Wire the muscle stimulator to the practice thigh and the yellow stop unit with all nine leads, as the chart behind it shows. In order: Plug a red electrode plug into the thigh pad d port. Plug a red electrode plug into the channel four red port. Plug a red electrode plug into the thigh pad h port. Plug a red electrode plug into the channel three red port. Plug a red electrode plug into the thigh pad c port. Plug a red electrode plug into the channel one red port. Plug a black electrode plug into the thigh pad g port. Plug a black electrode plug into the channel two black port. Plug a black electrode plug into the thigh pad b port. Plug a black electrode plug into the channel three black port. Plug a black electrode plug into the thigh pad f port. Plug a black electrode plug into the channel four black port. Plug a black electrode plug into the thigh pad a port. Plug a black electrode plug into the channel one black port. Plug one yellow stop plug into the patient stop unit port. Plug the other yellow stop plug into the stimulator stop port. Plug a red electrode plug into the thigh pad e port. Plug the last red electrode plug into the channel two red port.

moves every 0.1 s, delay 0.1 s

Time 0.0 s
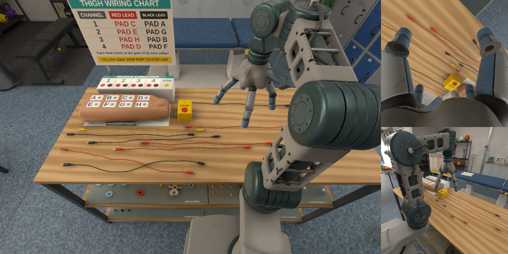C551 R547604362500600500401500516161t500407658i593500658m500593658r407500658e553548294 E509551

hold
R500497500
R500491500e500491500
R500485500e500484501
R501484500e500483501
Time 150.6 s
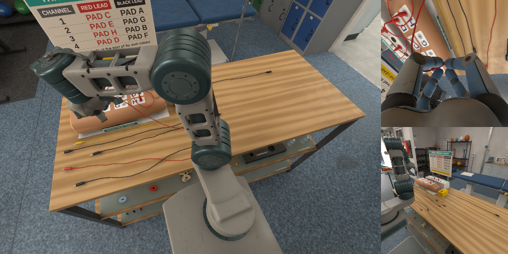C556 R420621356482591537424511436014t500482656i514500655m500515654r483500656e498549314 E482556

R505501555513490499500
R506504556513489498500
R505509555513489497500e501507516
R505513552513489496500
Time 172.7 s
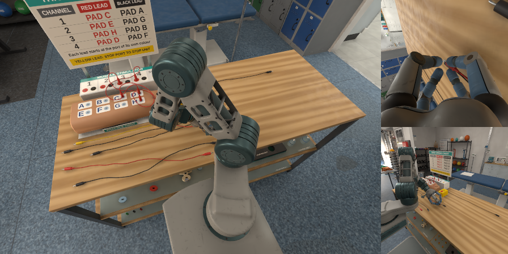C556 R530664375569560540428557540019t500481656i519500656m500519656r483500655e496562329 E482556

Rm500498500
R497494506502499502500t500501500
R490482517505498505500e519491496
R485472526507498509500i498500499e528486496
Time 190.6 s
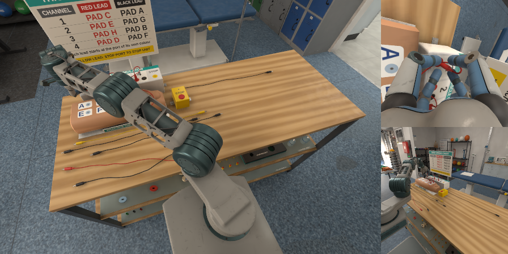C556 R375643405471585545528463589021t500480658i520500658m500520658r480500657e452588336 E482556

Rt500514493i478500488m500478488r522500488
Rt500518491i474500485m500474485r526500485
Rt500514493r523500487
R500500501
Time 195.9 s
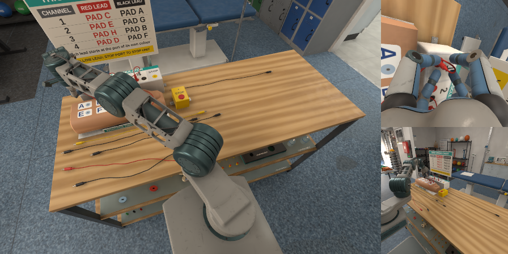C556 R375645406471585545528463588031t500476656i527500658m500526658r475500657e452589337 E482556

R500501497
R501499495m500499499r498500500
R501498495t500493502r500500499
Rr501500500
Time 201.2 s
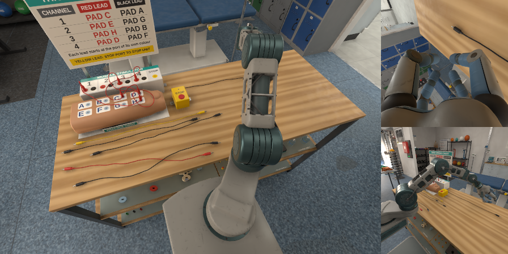C556 R604647467555563555416544532036t500473658i527500658m500527657r473500658e553579368 E482556

R518541509494497490500
R509537506495498492500
R501527503497499495500
R498512501
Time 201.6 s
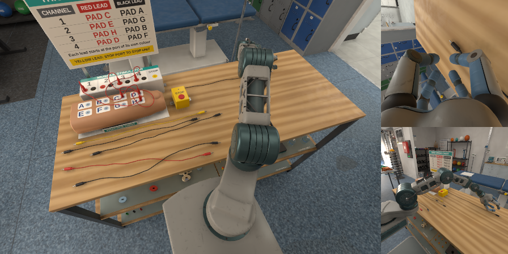C556 R610662469560561552421556525036t500473658i527500658m500527657r473500658e554591373 E482556

hold
R499500500
hold
R507501500
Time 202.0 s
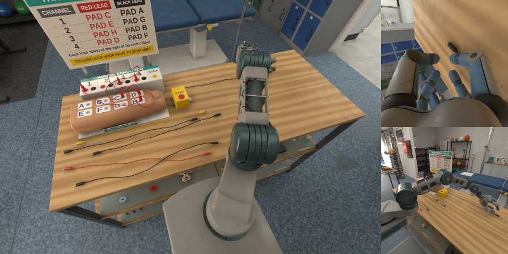C556 R609663469560561552421556525036t500473658i527500658m500527657r473500658e553594375 E482556

R520502500501499499500
R527506500
R522509499
R513511500
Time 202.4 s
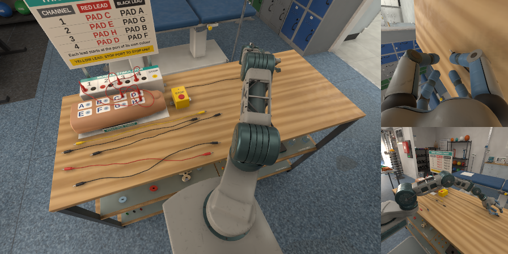C556 R617665469560560553422557525036t500473658i527500658m500527657r473500658e557596374 E482556

R506510500
R502509500
R500507500
R499506500
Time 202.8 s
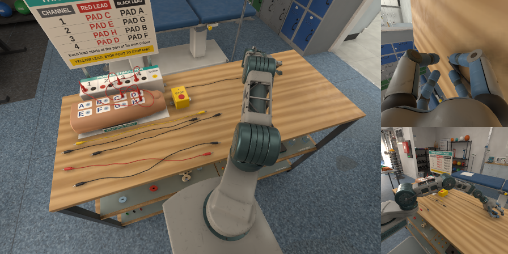C556 R620669469560560553422557525035t500473658i527500657m500527657r473500658e559600375 E482556

R499507500
R500509500t500505500i496500501m500497501r506500500
R500511499i497500501
R500511499t500506500i498500502m500498502r506500500
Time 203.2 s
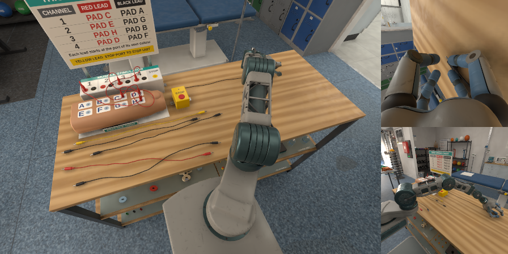C556 R620670470561559553422557526026t500476658i520500656m500521656r477500658e559601375 E482556

Rt500505500i503500502m500499502r505500500
Rt500501499i502500501m500502501r502500499
Rt500503498i497500499m500498499r505500497
Rr505500497
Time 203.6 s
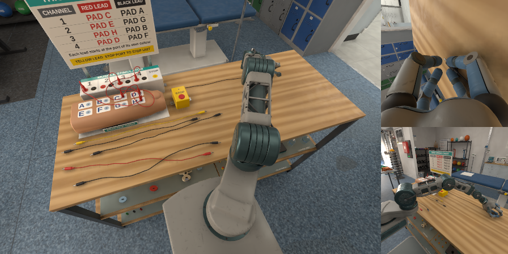C556 R620671470561559553422557526020t500480657i519500656m500519656r481500657e559601376 E482556

Rm500498499
Ri498500499
hold
hold
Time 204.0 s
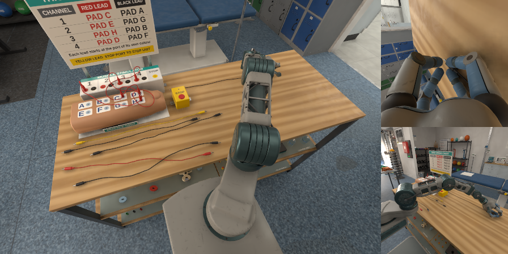C556 R620671470561559553422557526017t500482656i518500656m500518655r485500655e559602376 E482556

R501504499
R501500499t500499500i499500500m500500501r499500501
R501495499m500499500
R501490499m500499499
R500484500t500501500m500498499e503492495
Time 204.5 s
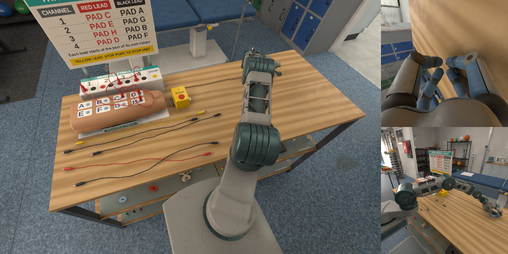C556 R620670469560560553422557525019t500481656i519500656m500520656r484500655e559600375 E482556

R499483500t500501500e502491495
R500488500
Rr501500499
hold
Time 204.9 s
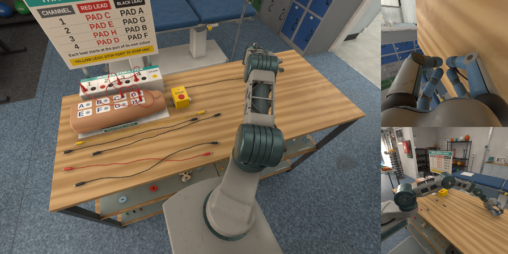C556 R620664469560560553422557525019t500482656i519500656m500520656r484500656e560597374 E482556

Rr501500500
hold
R500498500
R500484500501500502500
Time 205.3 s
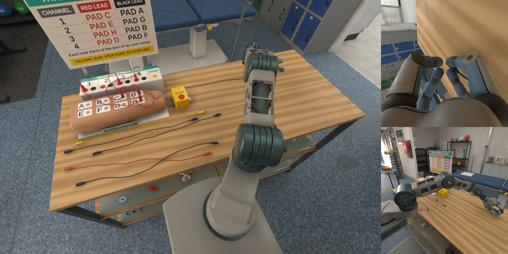C556 R620664469560560553422557525019t500482656i519500656m500520656r485500655e560597374 E482556

R500466500503501503500i497500499
R501452499504502504500m500497499
R502448499504502505500
R507446498504503506500
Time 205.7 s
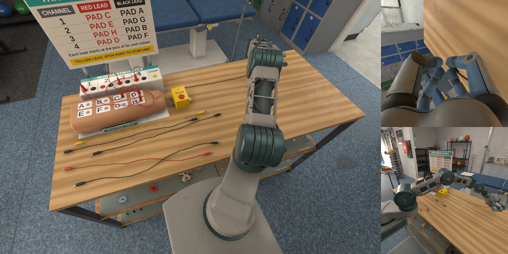C556 R620652469559560554420553528019t500482656i518500656m500520656r485500656e560589371 E482556

R513447495505503506500
R522452491507503506500
R532460487509503507500
R542475484510503507500
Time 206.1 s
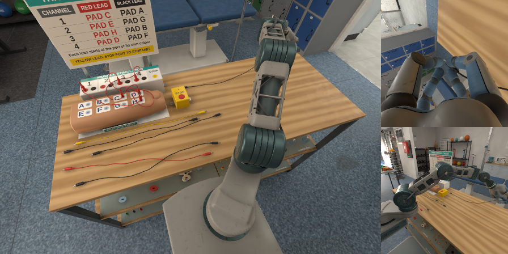C556 R625629467556560557417543536018t500482656i518500656m500519656r485500656e564579365 E482556

R547490481510503507500
R537501477510504509500
R520506471511504511500
R491505470511505512500
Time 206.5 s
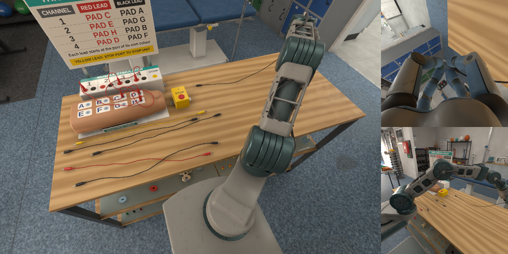C556 R643623457552557563415525547018t500482656i518500656m500519656r485500656e577570352 E482556

R469503469509506514500e492470468
R454501473507505514500e484472470
R452500475505505513500e480476474
R450500478504505512500
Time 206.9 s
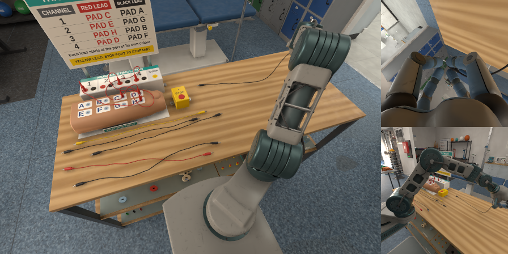C556 R632624446547558567417504555018t500482656i518500656m500519656r485500656e574561342 E482556

R448500480504505512500
R448500480503505512500
R448499481503505511500
R448499482503505511500
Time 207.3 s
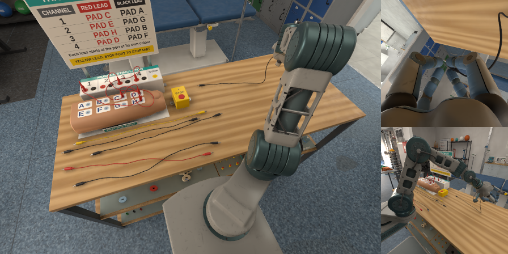C556 R611624437541561568422485561018t500482656i518500656m500519656r485500656e564552331 E482556

R447498483502505511500
R447498483502505510500
R446499483502505510500
R447498484501505510500
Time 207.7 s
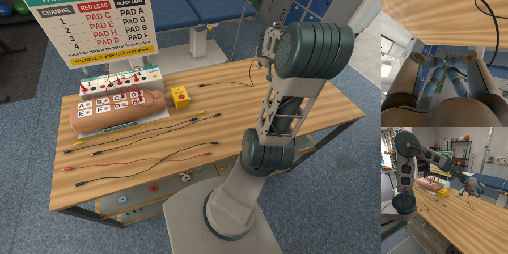C556 R588623429537563568430470565018t500482656i518500656m500519656r485500656e554548322 E482556

R447498484501505510500e486497484
R447498484502505510500
R447498484502505509500
R446498487501504509500
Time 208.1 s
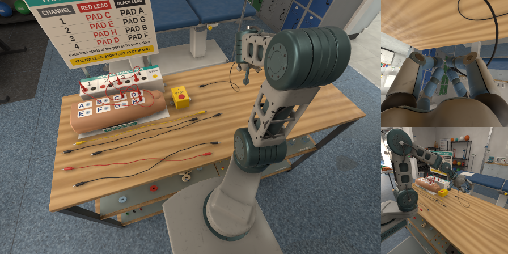C556 R566623421532566568441458569018t500482656i518500656m500519656r485500656e548547315 E482556

R445498490501504510500
R445498492501505510500
R444498494501505509500
R444498493501505509500
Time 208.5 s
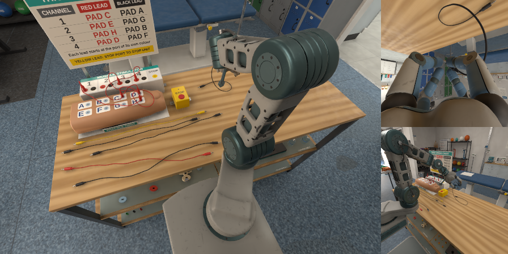C556 R542622416527569568452448571018t500482656i518500656m500519656r485500656e541546312 E482556

R446498491501505509500
R447498489501505509500
R447498487500505509500
R448499484500505509500
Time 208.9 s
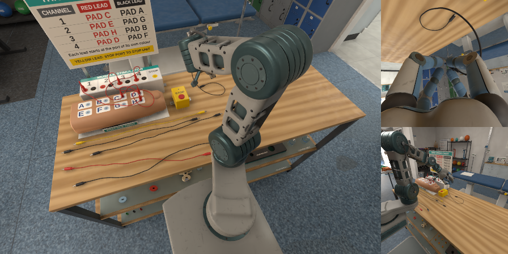C556 R519621413522571567465441573018t500482656i518500656m500519656r485500656e533546313 E482556

R449499482501505509500
R449499479501505510500
R450500477501505510500
R452500476500505510500e482499501
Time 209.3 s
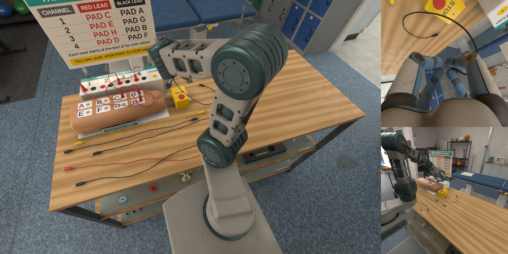C556 R496621405517573566480437575018t500482656i518500656m500519656r485500656e524546313 E482556

R452501475500506510500e480499501
R451501478500506510500e475500501
R448502481500506510500
R448503483500506510500
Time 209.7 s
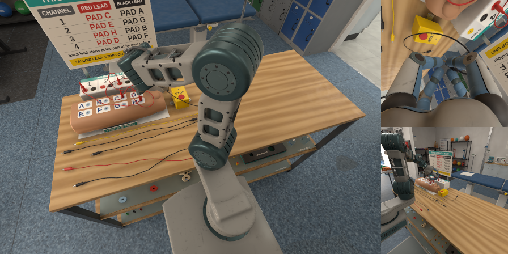C556 R475621394512574566496434575018t500482656i518500656m500519656r485500656e515546313 E482556

R449503484500506510500
R449504484500506510500
R448506485500506511500
R448508485499506512500
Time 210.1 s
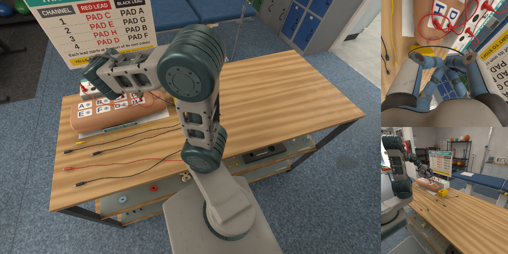C556 R452623387507576565513435575018t500482656i518500656m500519656r485500656e500547313 E482556

R451511485499507512500
R461518487499507511500
R472525491499506511500
R486525496499505509500
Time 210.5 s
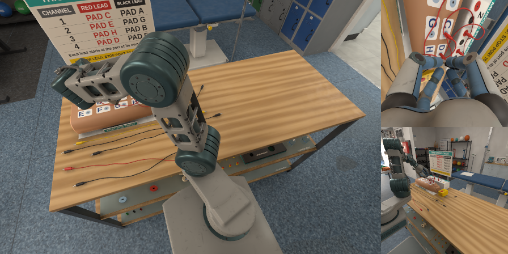C556 R431628381501577563532440573017t500482656i517500656m500518656r485500656e486550312 E482556

R496521499499503506500
R501512500t500501502i499500502m500499502r501500502
hold
R501500500t500503501i498500501
